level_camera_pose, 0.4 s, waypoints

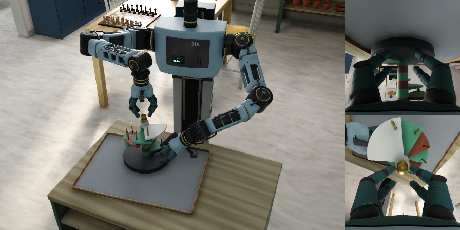R -122 852 1184, 0 100 0, -100 0 -7, 30, tips 19 -23 131, 19 23 131, -19 24 131, -19 -24 131. L -50 1032 1142, -67 71 23, -33 0 -95, 48, tips 19 32 131, 19 -32 131, -19 -32 131, -19 32 131. Base. Camera 1889, -1 59 81, 100 1 0
R469713546500600500400500493030t500500500i500500500m500500500r500500500 L488758535433571523467500405048t500500500i500500500m500500500r500500500 B500500500

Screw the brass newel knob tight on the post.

R466713544500600500451500413029t500501500m500499500r500500499 L488760535433571523468500405045t501500500i500503500
